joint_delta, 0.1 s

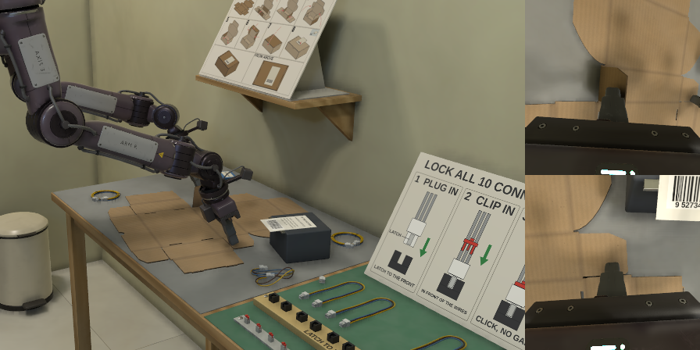R joints 9 3 -12 63 -2 -51 14, 538 -180 819, 35 0 -94, 1 -100 0, 0. L joints 10 -4 -1 67 -24 -53 26, 551 96 869, 35 -31 -89, 0 -94 33, 0. Torso joints 945. Base. Camera -36 -1549 1452, 41 86 -30, 91 -42 3

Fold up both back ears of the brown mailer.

R506498501480498511500500 L517498426462580514495501 B500500500
